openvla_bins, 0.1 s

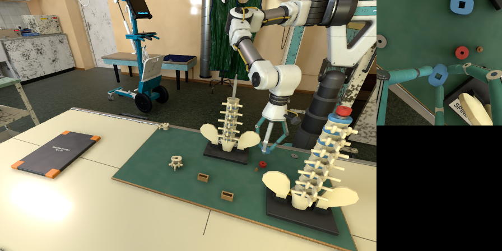R 314 94 745, 1 86 51, -100 -1 4, 31, tips 0 -20 199, 19 11 199, -20 12 199. Base. Camera 1253, -1 -86 -52

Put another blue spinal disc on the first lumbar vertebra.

132 112 115 129 113 119 24 128 128 128 128 128 128 128 128 128 128 128 128
